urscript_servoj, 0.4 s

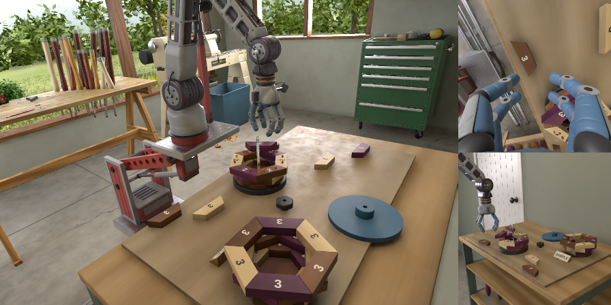R joints -3 8 131 0 42 20, 668 21 118, -1 0 -100, 96 -28 -1, 47, tips 18 -32 146, 18 32 146, -18 32 147, -18 -32 147. Torso joints 382. Base. Camera 1175 -736 472, -61 67 -43, 76 64 -8
servoj([-0.0583, 0.1457, 2.2784, -0.0066, 0.7270, 0.3496])
rq_move(159)
set_thumb([0.018, -0.032, 0.146])
set_index([0.018, 0.032, 0.146])
set_middle([-0.018, 0.032, 0.147])
set_ring([-0.018, -0.032, 0.147])
set_torso([0.382])
set_base([0.000, 0.000, 0.0000])

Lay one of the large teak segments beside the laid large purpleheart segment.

servoj([-0.1669, 0.2290, 2.3414, -0.0002, 0.5782, 0.0556])
set_middle([-0.018, 0.031, 0.146])
set_ring([-0.018, -0.031, 0.147])
